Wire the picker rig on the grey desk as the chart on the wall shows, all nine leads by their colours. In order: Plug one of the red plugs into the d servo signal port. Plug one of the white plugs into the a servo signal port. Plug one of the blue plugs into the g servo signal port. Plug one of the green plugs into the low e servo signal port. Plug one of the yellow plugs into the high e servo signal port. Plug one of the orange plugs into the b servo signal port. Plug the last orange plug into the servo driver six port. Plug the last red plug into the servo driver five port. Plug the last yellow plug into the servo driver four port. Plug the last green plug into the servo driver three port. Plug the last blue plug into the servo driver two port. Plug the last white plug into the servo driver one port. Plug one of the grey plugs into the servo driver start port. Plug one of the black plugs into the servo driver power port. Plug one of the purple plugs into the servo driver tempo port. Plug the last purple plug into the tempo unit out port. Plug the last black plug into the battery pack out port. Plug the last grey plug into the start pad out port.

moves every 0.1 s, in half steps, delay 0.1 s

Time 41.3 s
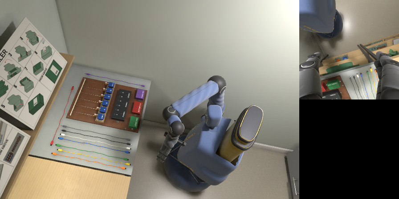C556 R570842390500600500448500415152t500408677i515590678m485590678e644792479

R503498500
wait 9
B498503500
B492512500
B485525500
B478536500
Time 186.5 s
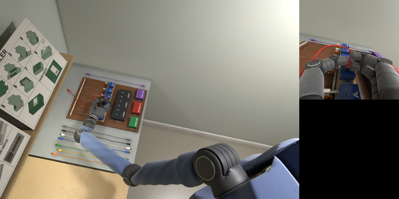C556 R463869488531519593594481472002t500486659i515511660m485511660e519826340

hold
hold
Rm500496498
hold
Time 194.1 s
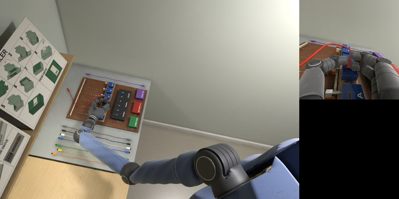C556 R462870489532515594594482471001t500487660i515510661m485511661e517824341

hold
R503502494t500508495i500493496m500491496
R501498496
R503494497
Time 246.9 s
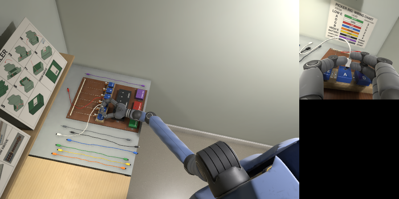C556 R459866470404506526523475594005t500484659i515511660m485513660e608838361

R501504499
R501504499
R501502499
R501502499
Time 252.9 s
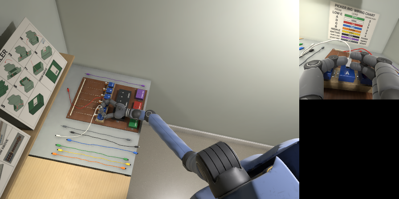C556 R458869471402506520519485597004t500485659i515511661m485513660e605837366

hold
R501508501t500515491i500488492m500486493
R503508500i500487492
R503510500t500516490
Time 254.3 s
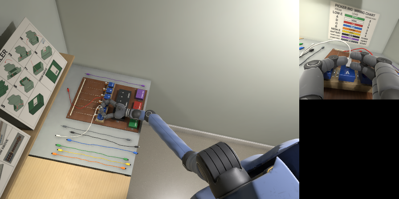C556 R458869470402506519518485597004t500485659i515511661m485513661e605836367

R504510498500492500500
R501504499500492500500
R501504499500494500500
hold
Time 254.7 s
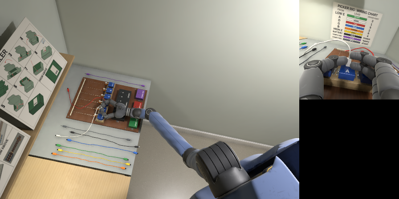C556 R458870470401506514513485598004t500485659i515510661m485513660e606834371

hold
R501500499
R500496497t500511492i500492494m500490494
Rt500502497i500501498m500498498
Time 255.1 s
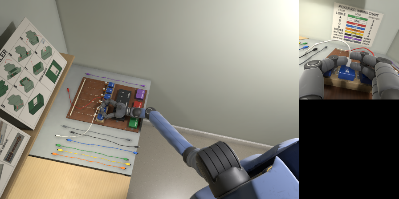C556 R458870470401506513512485598004t500485659i515510661m485513661e606834371

Rt500496499i500507499m500504499
R503496497500504500500t500495500i500508500m500505500
R504496496500510500500t500495501i500507501m500505500
Ri500503501
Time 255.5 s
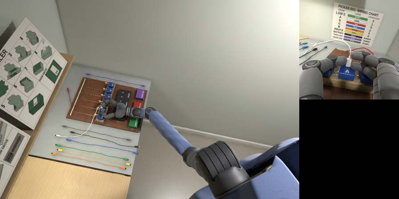C556 R458870470401506515514485598013t500481658i515517660m485517660e606835368

Rt500499500m500501500
hold
Rt500501500
R501496499
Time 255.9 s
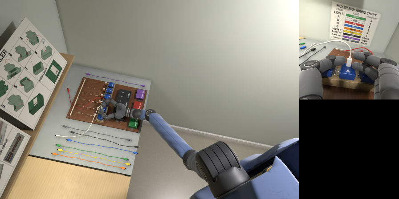C556 R458870470402506518517485597017t500480658i515519660m485519660e606836367

R508492497
R517488494
R528484493
R535480492504502498500t500498500i500501500m500501500
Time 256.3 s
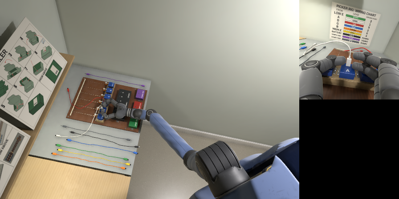C556 R460869470402506518517485597016t500481658i515519660m485519660e608836366

R534464490521506495500
R525448491538510491500
R518438487549512488500m500501500
R512434481552512485500
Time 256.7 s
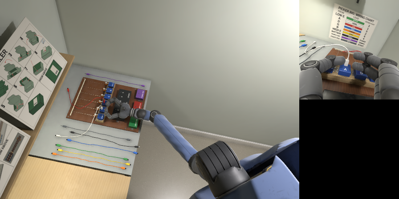C556 R466862468403507523520471594018t500479658i515519661m485520660e616836361

R505432477552512482500
R496436472553512481500
R485442467553510478500
R476450461551508474500
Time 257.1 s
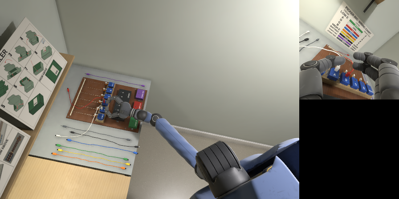C556 R467847463407509535520431570019t500479658i515520661m485520660e625837353

R467456459550506470500
R460464455548504468500
R456472454545502466500
R453480454544500464500
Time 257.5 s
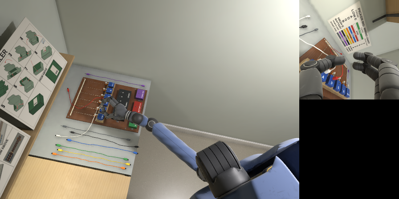C556 R460839455411516543503408540019t500479658i515520661m485520660e625837352

R452486455542498463500e472504515
R450490457542496460500e468502520
R450494457539494457500
R450498457538492456500
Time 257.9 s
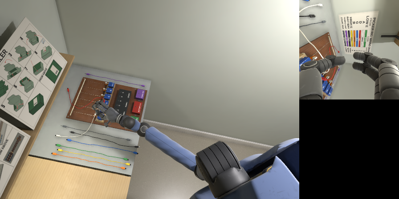C556 R451837447416525548479403513019t500479658i515520661m485520660e621837354

R452502455535490456500
R452504455534488455500
R452508458532484453500
R452510458528482452500
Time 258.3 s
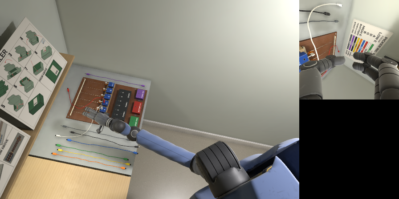C556 R439839437423540550446418482019t500479658i515520661m485520660e611835367

R452514458525482452500
R452518458524480451500
R453522459519476450500
R455524461516474450500
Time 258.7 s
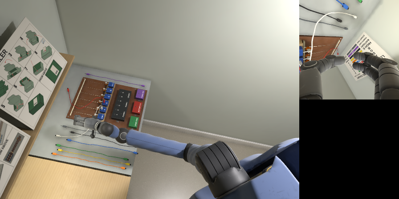C556 R430843430431554549428443462019t500479658i515520661m485520660e602831379

R456530459512472451500
R457532461508470450500
R460536463501470452500
R462538468497470453500
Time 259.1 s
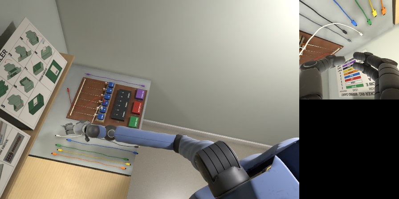C556 R420851421445571544422476442019t500479658i515520661m485520660e585827388

R468544470493472458500
R472544477490474461500
R477544481489474462500
R481548485486476462500
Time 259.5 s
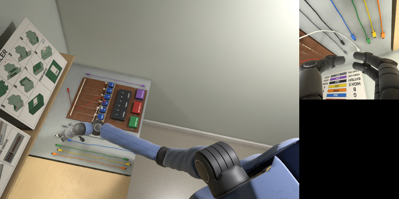C556 R413862415464588530434498425019t500479658i515520661m485520660e554834362

R484552488482478464500
R487554491480480465500
R491554495479480467500
R496546499479486473500
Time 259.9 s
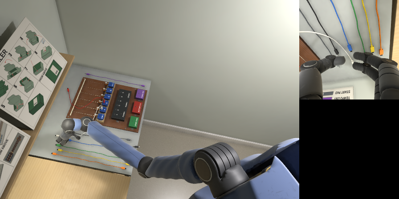C556 R410873413481597515447503415019t500479658i515520661m485520660e536831352

R499534499482490478500
R501520499488494483500
R501508499493496490500
R501500499
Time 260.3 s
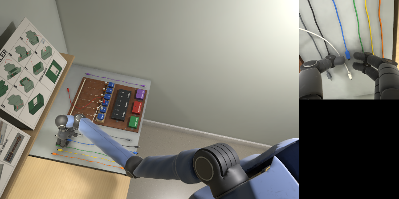C556 R409882412498600500455499411019t500479658i515520661m485520660e519823351

hold
hold
R503496500
hold
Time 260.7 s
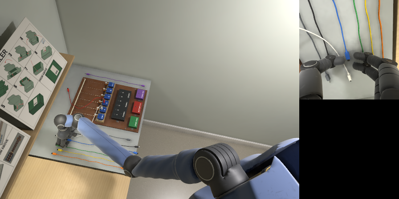C556 R409883412499600500455499411019t500479658i515520661m485520660e519823351

hold
R503496500
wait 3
R507498498501500499500
R510500498
R511500497
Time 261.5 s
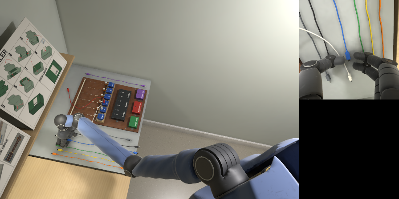C556 R410883413500600500455500411019t500479658i515520661m485520660e520824351

R510500495500502500500
R510502495
R510502498
R510500498
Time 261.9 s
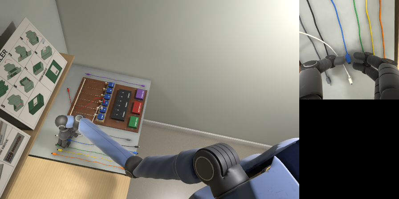C556 R412884412500600500454500411019t500479658i515520661m485520660e521825350

R510500495
R510502495500502500500
R511502497
R507502498
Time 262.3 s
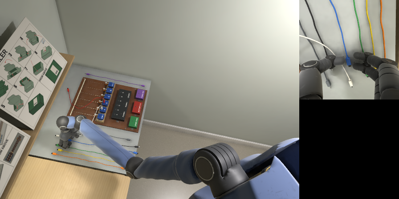C556 R413885411500600500454500411019t500479658i515520661m485520660e523826349

R503502500
R499502501
R499504501
R499504501
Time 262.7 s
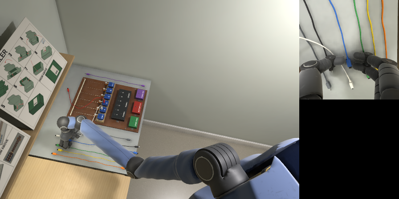C556 R413887412500600500454500411019t500479658i515520661m485520660e523825351

R499504501
R499502501500500500500
R500502500
R499504499
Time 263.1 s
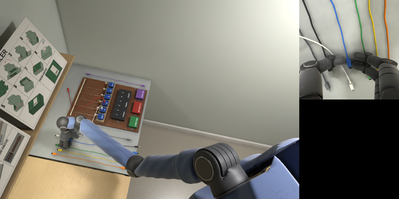C556 R412888412500600500454500411019t500479658i515520660m485520660e523825352

R497506500i500501500
R504496498
hold
hold
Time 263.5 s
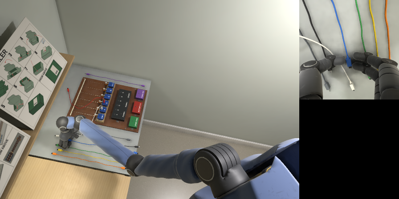C556 R412888412500600500454500411019t500479658i515520660m485520660e523825352

hold
hold
hold
R501496496t500505500i500495500m500496500
R501498496
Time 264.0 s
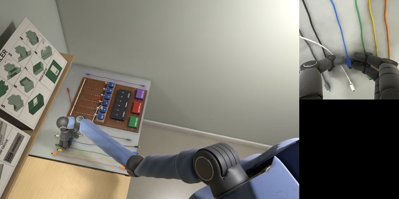C556 R412888412500600500454500411017t500480658i515519660m485519660e523825352

Ri500495500m500496500
Rt500498500i500495500m500496500
Ri500495500m500500501
Ri500495500
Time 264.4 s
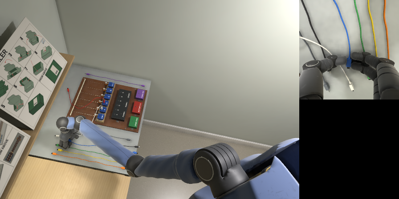C556 R412888412500600500454500411010t500482658i515513660m485515660e523825352

R503500500i500495500
Ri500495500
Rt500501500i500500501
Rt500503500i500500499m500499500
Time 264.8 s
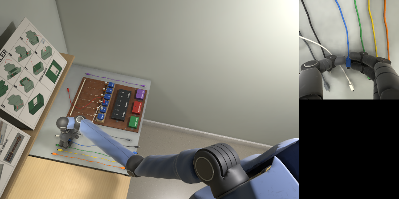C556 R412888412500600500454500411009t500480658i515508660m485516660e523825352

R501496499t500505499i500499499m500497499
R503492497t500505498i500498498m500496498
R503486497
R503478500i500497499m500496499
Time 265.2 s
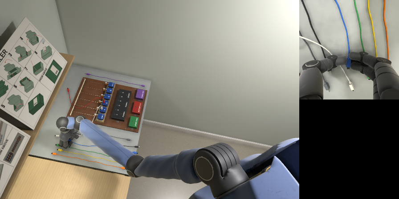C556 R412888412500600500454500411006t500483658i515509659m485514659e523825351

R503472500t500503499i500498499m500498499
R503474500
R501482499i500497499m500497499
hold
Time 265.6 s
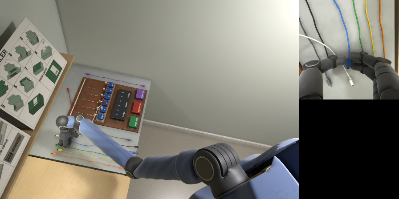C556 R412884412500600500454500411005t500483658i515509659m485514659e522825350

hold
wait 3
R503494497
hold
hold
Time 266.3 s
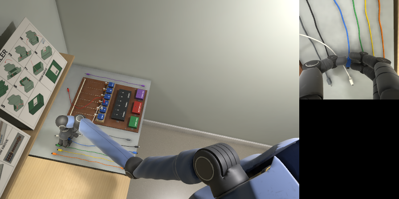C556 R412883412500600500454500411005t500483658i515508660m485514659e521825349

R501496499
hold
R499492499
R489474500499498504500
R475452504496494510500
R456430506494486516500
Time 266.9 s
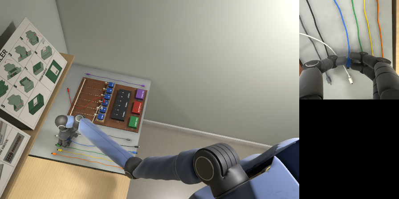C556 R411881412499600500454499411005t500483658i515508660m485514659e520824349

R442418509494480516500
R427416520493470513500
R418422533493462510500t500504498i500496498m500497499
R417438557495460512500
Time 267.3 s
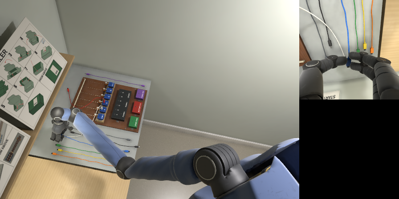C556 R396864415489599493472490405005t500484658i515508660m485513659e502812351

R430460579496462516500t500505498
R456492598499474518500m500496499
R482526605502492518500
R500556598506520514500i500495498
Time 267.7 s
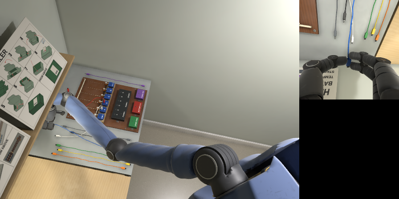C556 R382860433482598488496487401004t500484658i515508660m485513660e498797374

R508572583510544507500
R511580559513546495500
R509578541511536485500
R507564525508524480500
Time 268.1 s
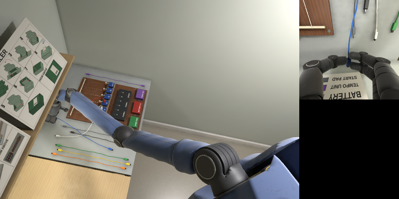C556 R382875448481598498471493405004t500484658i515508661m485513660e502794386

R506544514505514480500
R509524505502506486500
R510508501502504491500
R510498498501502496500
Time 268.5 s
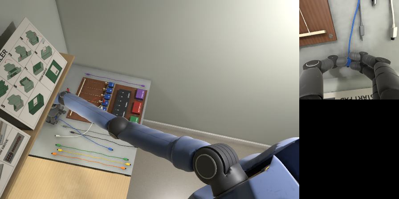C556 R382885452494600501462498407004t500484658i515508661m485513660e495783390

hold
hold
hold
R505494494
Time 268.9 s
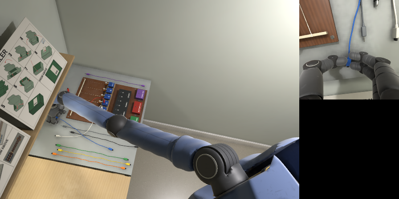C556 R383885453495600501462499408004t500484658i515508661m485513660e494781390

R505498494
R505502494
R507502495
R507500495
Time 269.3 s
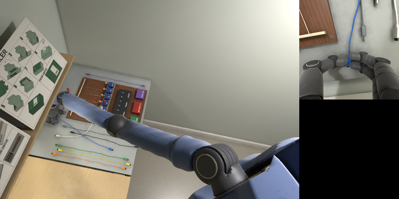C556 R383887452495600501462499408004t500484658i515508661m485513660e493780390

R507492495
R507490495
hold
hold
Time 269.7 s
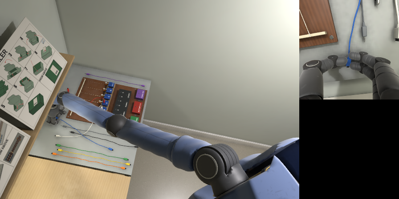C556 R383887453495600501462499408004t500484658i515508661m485513660e493781390

hold
hold
R505492494i500496498m500497499
Rt500500499i500503498m500501499
Rt500496500i500510499m500506500
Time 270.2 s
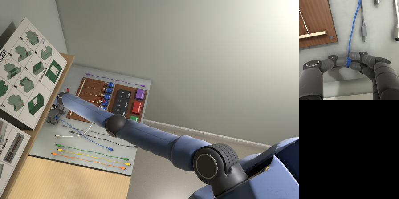C556 R383887452495600501462499408004t500484658i515508661m485513660e493781390

Rt500494501i500512500m500507501
Rt500495501m500506501
Ri500505500
hold
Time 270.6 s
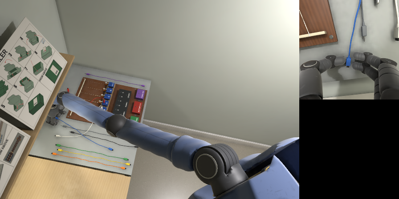C556 R383887453495600501462499408018t500479659i515519661m485519660e493781390

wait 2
R505490494
R505488494
R508484494
R508476494
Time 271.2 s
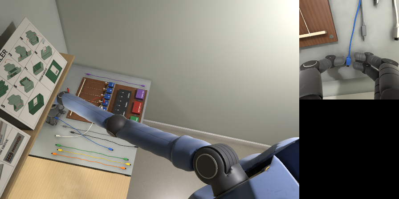C556 R383885453495600501462499408019t500478659i515521660m485520660e494781390

R508470494
R505472494
hold
hold
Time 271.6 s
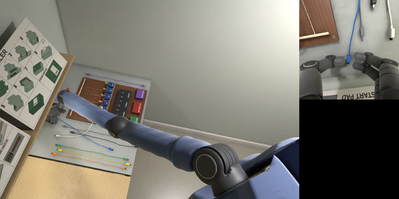C556 R383881452495600501462499408019t500478659i515521660m485520660e496784389

R504494496
hold
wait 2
R507492493
hold
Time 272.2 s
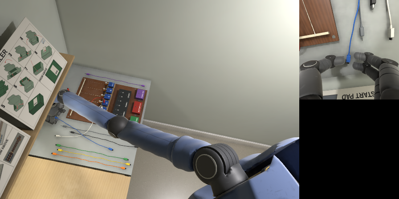C556 R383881452495600501462499408019t500478659i515521660m485520660e496784389

hold
hold
R504472481
R500448467
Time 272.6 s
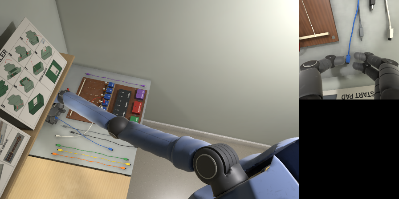C556 R383881452495600501462499408019t500478659i515521660m485520660e496784389

R499442463
R497448468
R499460477
R501474484
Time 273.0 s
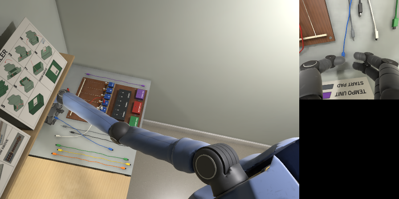C556 R382870446495600502462500408019t500478659i515521660m485520660e498792383

hold
R501492496
hold
hold
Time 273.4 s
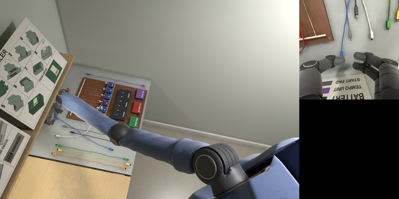C556 R382869444495600501462499408019t500478659i515521660m485520660e498792383

hold
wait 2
R501496499
hold
hold
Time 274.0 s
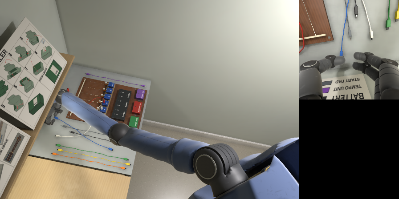C556 R382869445495600501462499408019t500478659i515521660m485520660e498791383

hold
hold
R506496497500502500500
R507496495500506500500
R510498495501512501500
